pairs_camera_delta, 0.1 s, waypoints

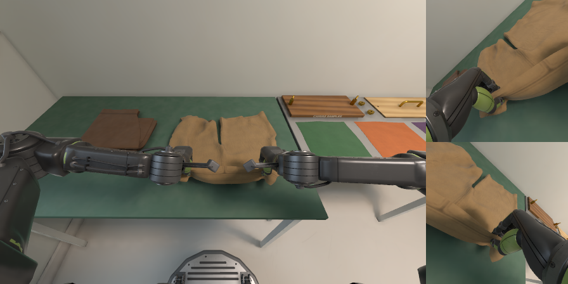R 174 95 567, 0 63 78, 1 -78 63, 0, tips 15 33 124, 21 48 125, 2 46 125, -13 47 122, -28 49 110. L -87 94 571, 0 62 78, 0 78 -62, 0, tips 17 -31 124, 21 -48 125, 3 -45 124, -13 -47 122, -28 -49 109. Base. Head 0 48. Camera 1313, 0 -67 -74

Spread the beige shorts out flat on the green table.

R: position x=+1 y=+35 z=+5 rotation rx=-1.2 ry=+0.4 rz=-0.2 thumb thumb_x=+3 thumb_y=+29 thumb_z=-12 index index_x=-2 index_y=-16 index_z=-8 middle middle_x=+3 middle_y=-8 middle_z=-5 ring ring_x=+0 ring_y=+0 ring_z=+0 little little_x=+0 little_y=+0 little_z=+0 | L: position x=+0 y=+34 z=+5 rotation rx=-2.5 ry=-0.1 rz=+0.0 grip=-1 thumb thumb_x=+1 thumb_y=-28 thumb_z=-11 index index_x=-2 index_y=+17 index_z=-8 middle middle_x=+2 middle_y=+6 middle_z=-4 ring ring_x=+0 ring_y=-1 ring_z=+0 little little_x=+0 little_y=-1 little_z=+0 | base forward=+0 left=+0 turn_left=+0.0 | head pan=+0.5 tilt=-0.1
